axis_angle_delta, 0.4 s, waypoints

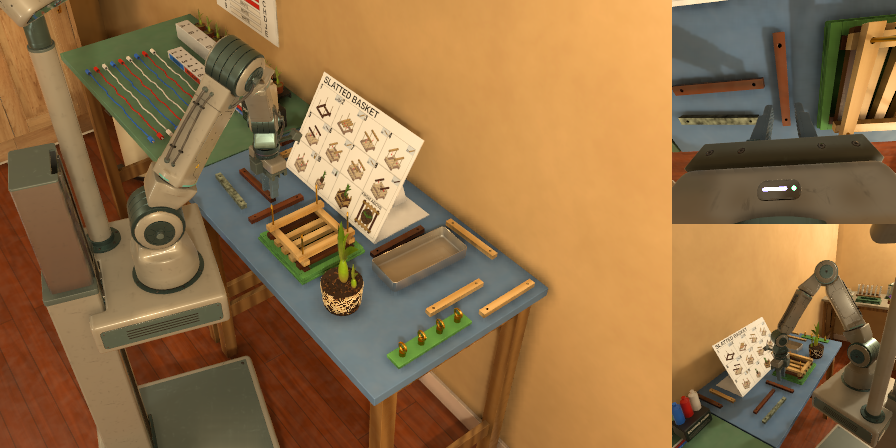R 366 227 81, -1 0 -100, 30 -95 -1, 30. Base. Camera 54 -1263 1298, 24 71 -66, 94 -33 -2

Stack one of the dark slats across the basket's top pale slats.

position: 0.0 0.0 -6.5; rotation: -0.09 -0.99 -0.05 0.6
base: 0.0 0.0 0.0
